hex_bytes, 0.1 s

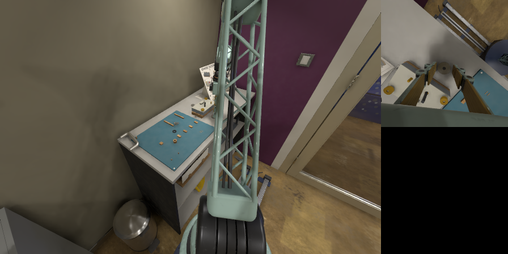R 184 583 885, 0 100 0, -13 0 -99, 57. Head -53 39. Camera 618, 0 63 77, 100 0 0

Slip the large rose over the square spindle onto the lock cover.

7F27F8841800800800AD1800800
